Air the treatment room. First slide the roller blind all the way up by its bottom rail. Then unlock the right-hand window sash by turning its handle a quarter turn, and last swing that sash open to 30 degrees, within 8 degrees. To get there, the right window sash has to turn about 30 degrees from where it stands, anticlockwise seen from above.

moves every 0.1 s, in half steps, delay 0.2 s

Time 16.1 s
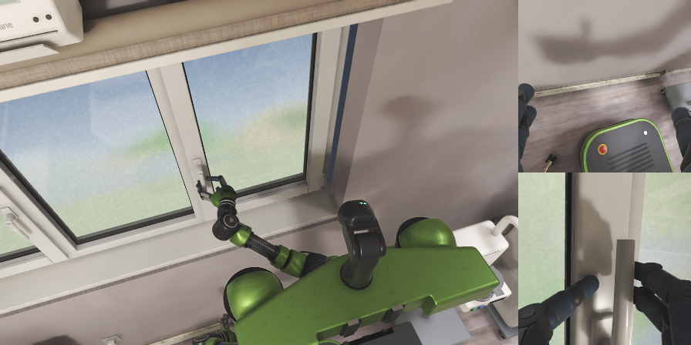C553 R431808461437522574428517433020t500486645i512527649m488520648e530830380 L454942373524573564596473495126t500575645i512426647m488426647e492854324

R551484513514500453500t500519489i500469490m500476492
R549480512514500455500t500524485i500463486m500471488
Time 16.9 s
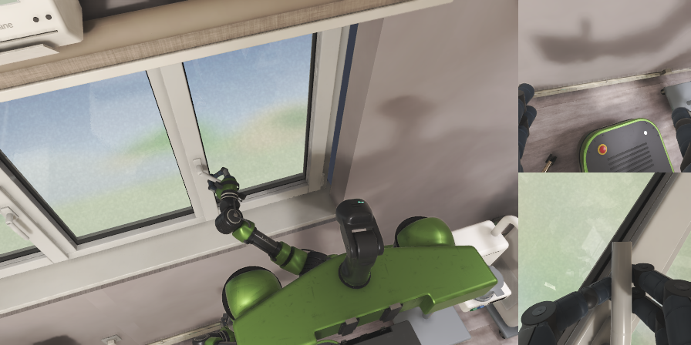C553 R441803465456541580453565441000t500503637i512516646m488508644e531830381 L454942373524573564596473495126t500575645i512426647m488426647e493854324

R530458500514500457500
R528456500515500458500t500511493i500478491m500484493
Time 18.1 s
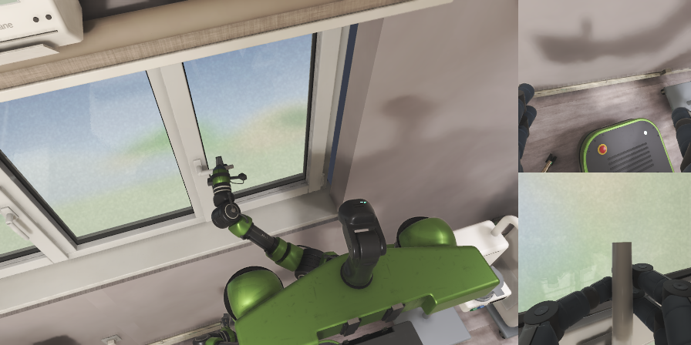C553 R447789466490541591515591461000t500503638i512515646m488508645e526826382 L455942373524573564596473495126t500575645i512426647m488426647e493854324

Rt500501500m500489495
R507478493i500483494
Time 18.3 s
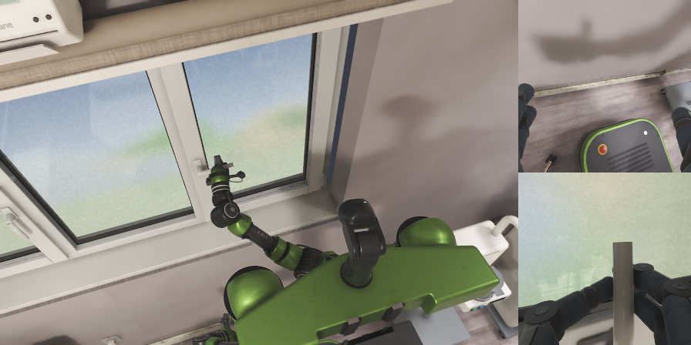C553 R447787466492540591521590463000t500504638i512517647m488509645e525825382 L455942373524573564596473495126t500575645i512426647m488426647e492854324

Rt500501499i500481493m500487495
Rm500487495
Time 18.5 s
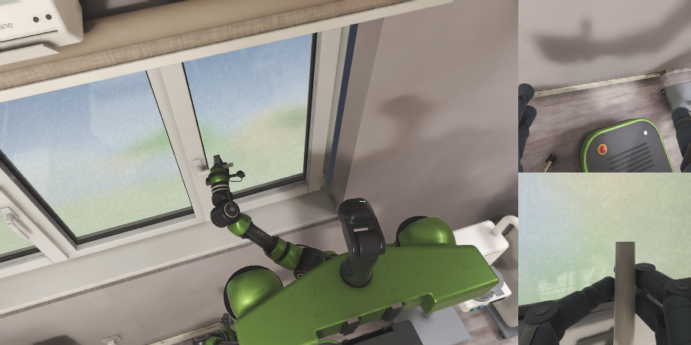C553 R447787467492539592522590463000t500504638i512518647m488511645e525825382 L455942373524573564596473495126t500575645i512426647m488426647e492854324

R507488493i500480493
R512488483498498502500t500497502i500483494m500490496
R518488472498496504500t500489506i500488497m500495499
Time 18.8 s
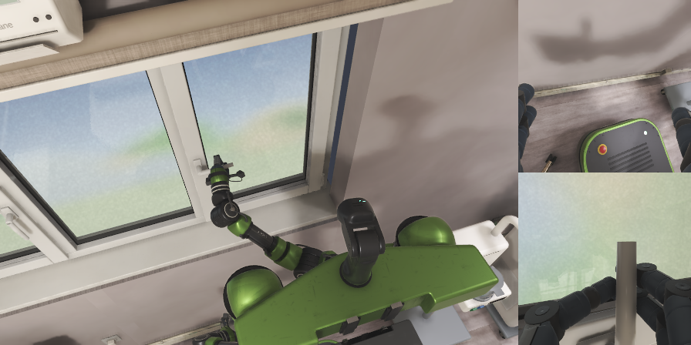C553 R447787467492539592522591464000t500504637i512519647m488511646e525825382 L455942373524573564596473495126t500575645i512426647m488426647e493854324

R526488455495492507500t500485508i500492499m500500501
R534490442495490509500t500487506
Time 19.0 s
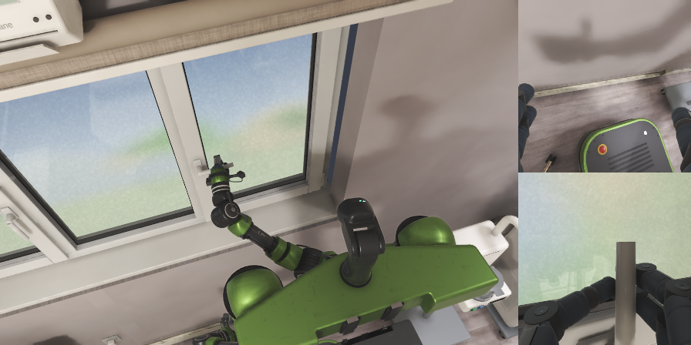C553 R447787466491539592521591464000t500502639i512519647m488512646e526825382 L455942373524573564596473495126t500575645i512426647m488426647e493854324

R542494427492486513500i500488497m500496499
R551498416490484515500i500484496m500493498
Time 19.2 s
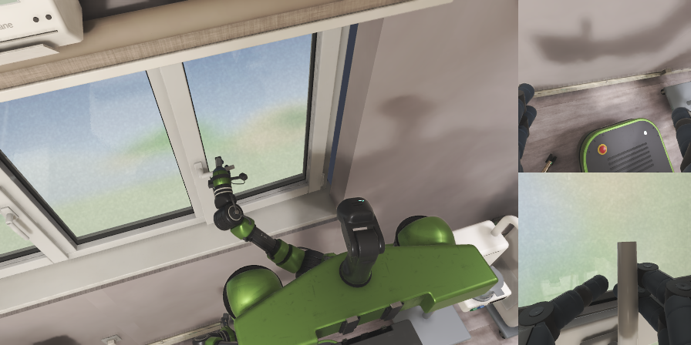C553 R449786462487539591520591464010t500492644i512522649m488516648e527827381 L455942373524573564596473495126t500575645i512426647m488426647e493854324

R558500409490482515500t500499500i500482495m500491497
R564500407490480515500i500481494m500489497
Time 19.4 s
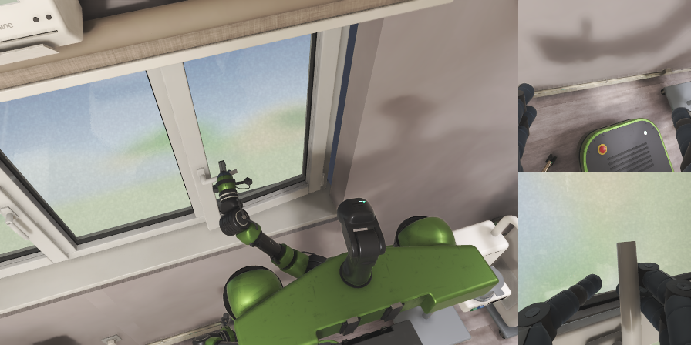C553 R452786456482539590517591463015t500488646i512523649m488518648e530831378 L455942373524573564596473495126t500575645i512426647m488426647e493854324

R566498408493480511500i500481494m500489497
R570496412493480505500i500481494m500489497
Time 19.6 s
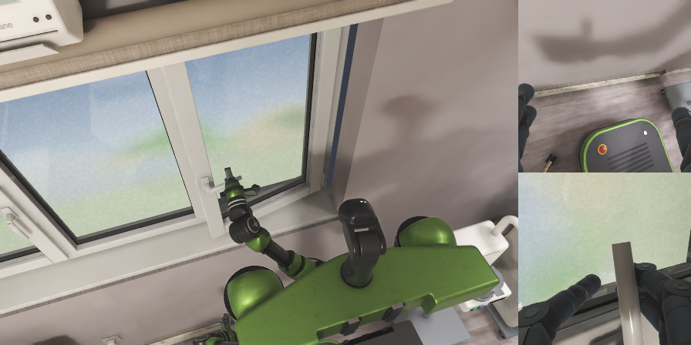C553 R457786448474541588515591462013t500488646i512519649m488517648e535835375 L455942373524573564596473495126t500575645i512426647m488426647e492854324

R571494416496480501500i500482493
R570492422498482500500i500482493m500490496
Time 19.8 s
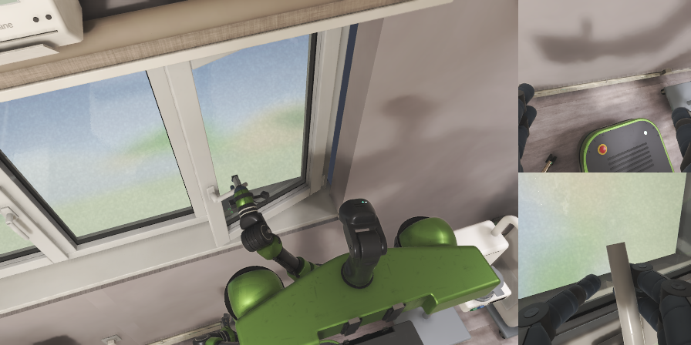C553 R462787440467541585514591461011t500488646i512516648m488515648e541840371 L455942373524573564596474495126t500575645i512426647m488426647e492854324

R565490432498484500500m500490496
R558490443498488500500i500482492
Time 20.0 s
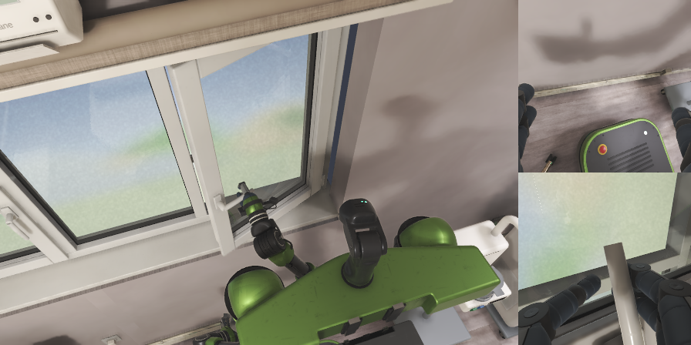C553 R468787433462542582516591461009t500488646i512515648m488513647e547844368 L455942373524573564596473495126t500575645i512426647m488426647e492854324

R544490455498490500500
R532490468500494500500
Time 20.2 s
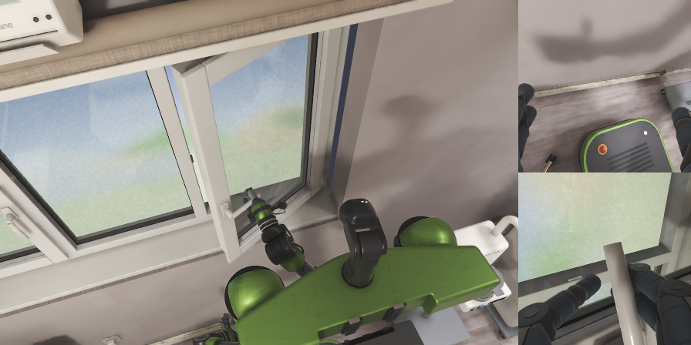C553 R475787427457542580519591462009t500488646i512514648m488513647e555847365 L455942373524573564596473495126t500575645i512426647m488426647e492854324

R519490480i500481491m500490497
R510490487
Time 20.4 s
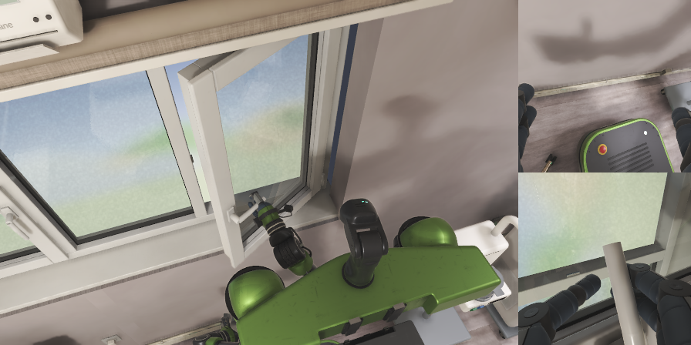C553 R478787425455542579519591463009t500488646i512514648m488512646e557848365 L455942373524573564596474495126t500575645i512426647m488426647e492854324

R503490492498500500500i500481491
Ri500481491
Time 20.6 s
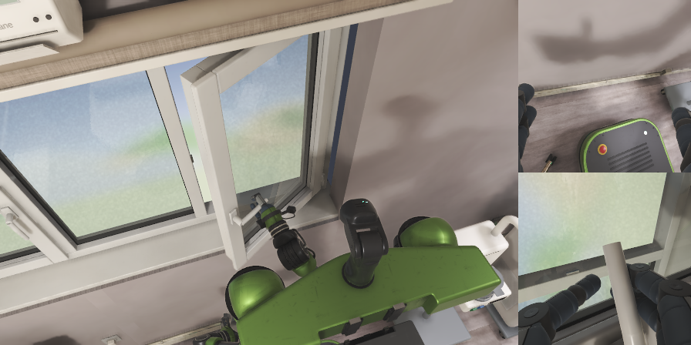C553 R479787423454542578520591463008t500488646i512514647m488512646e559849364 L455942373524573564596473495126t500575645i512426647m488426647e492854324

R503488492i500481491
Rt500496500i500485492m500495498
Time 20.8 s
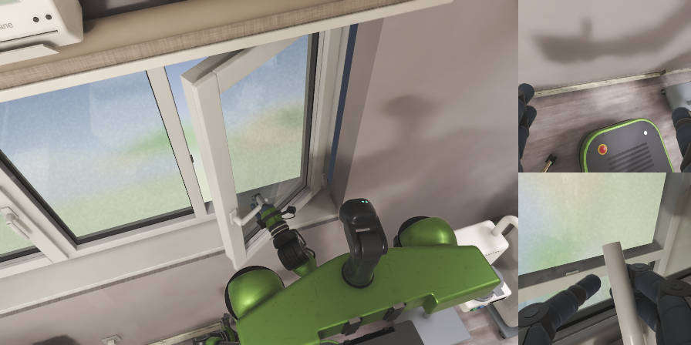C553 R479787424454542578520591463008t500488646i512513647m488512646e559849364 L455942373524573564596473495126t500575645i512426647m488426647e492854324

R503492492t500487500i500494493m500505499
R503496494t500480500i500505495m500516499
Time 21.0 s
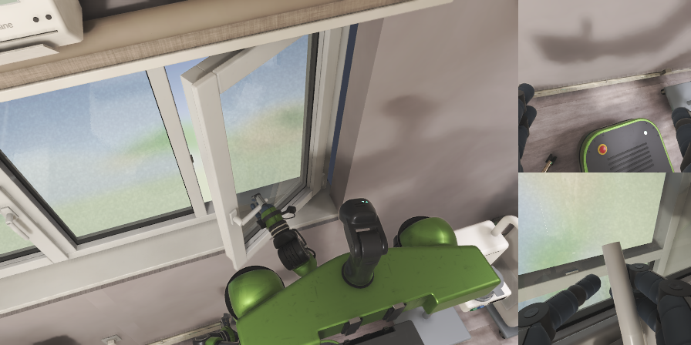C553 R479787423454542578520591463008t500487646i512513647m488512646e559849364 L455942373524573564596473495126t500575645i512426647m488426647e492854324

R501504494t500475500i500512496m500522499
R501510494i500519498m500526500
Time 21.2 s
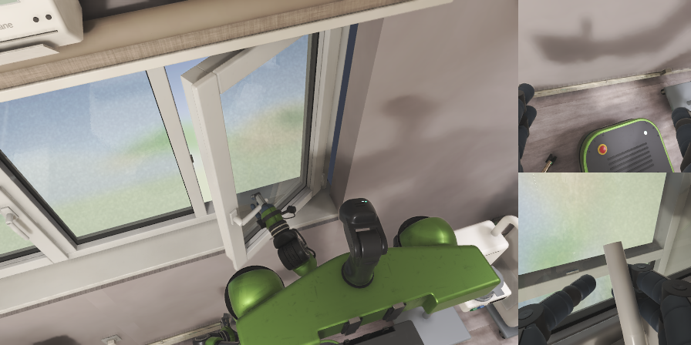C553 R479787424454542578520591463019t500480646i512515645m488515646e559849364 L455942373524573564596473495126t500575645i512426647m488426647e492854324

R500516498i500520500m500517501
R502514500i500515503m500508501
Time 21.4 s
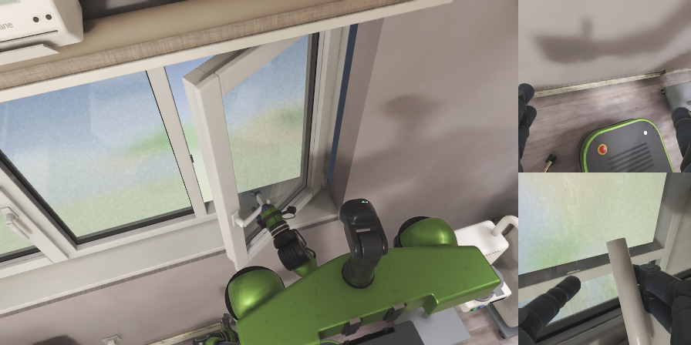C553 R479787423454542578520591463050t500462646i512525643m488533646e559849364 L455942373524573564596474495126t500575645i512426647m488426647e492854324

R507508495500502500500i500509504
R512498483502502502500
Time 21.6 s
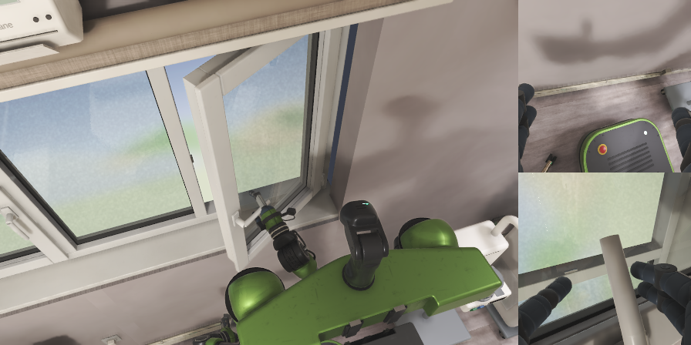C553 R479789423454542578520591463063t500458646i512537644m488541646e560849364 L455942373524573564596474495126t500575645i512426647m488426647e492854324

R522492471505504505500
R531490460509506507500
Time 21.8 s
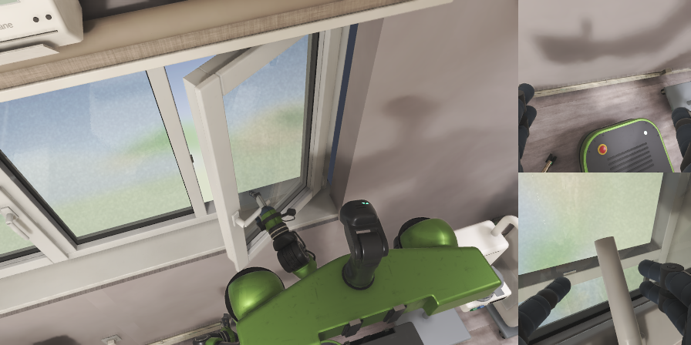C553 R479789422454542578519591463066t500458646i512541646m488541647e560849364 L455942373524573564596473495126t500575645i512426647m488426647e492854324

R543496447511508509500
R554506442513508512500
